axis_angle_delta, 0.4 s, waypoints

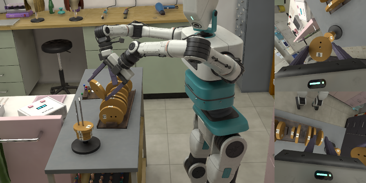R 495 -119 224, -11 36 -93, 21 92 34, 38. L 596 78 295, 66 -25 -71, -54 50 -68, 101. Base. Camera 725 1530 994, -18 -88 -45, -97 23 -6

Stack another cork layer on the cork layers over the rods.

right position: -2.6 -6.1 -5.0; rotation: -0.92 -0.18 -0.35 16.8; gripper: 1.9
left position: 0.0 0.0 0.0; rotation: -0.66 0.25 0.71 39.2; gripper: 8.8
base: 0.0 0.0 0.0
